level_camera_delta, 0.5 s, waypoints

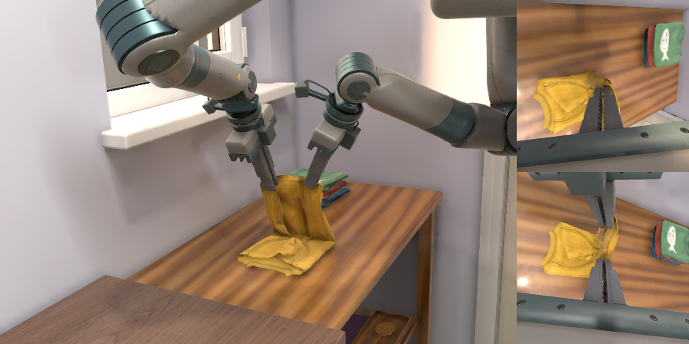R 92 345 1145, -29 84 45, 47 -29 83, 3. L 7 360 1193, 23 88 41, 43 -47 77, 5. Base. Camera 1285, -1 27 96, 100 5 0

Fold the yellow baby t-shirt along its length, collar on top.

R476532456508499495497 L478529460512500493501 B500500500
